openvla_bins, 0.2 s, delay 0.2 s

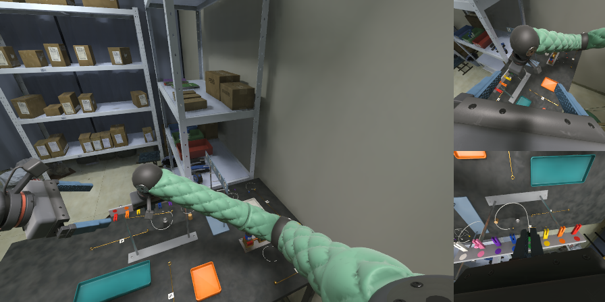R -291 222 726, -25 68 69, -84 19 -50, 7. L -317 128 462, 45 18 88, 67 59 -46, 110. Camera 859, 0 -87 -48

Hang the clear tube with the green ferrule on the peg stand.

126 125 132 128 128 128 14 128 128 128 128 128 128 255
